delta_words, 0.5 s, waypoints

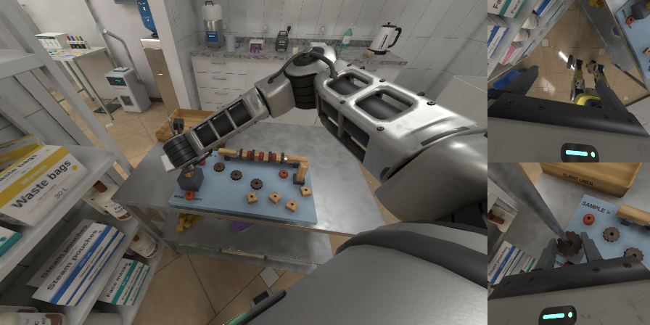R -198 391 379, -32 74 59, 87 -1 49, 46. L -358 124 33, 0 100 0, 90 0 44, 110. Head -26 47. Camera 545, 0 73 69, 100 0 0

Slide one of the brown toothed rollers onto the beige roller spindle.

R down 17 open 14 L right 0
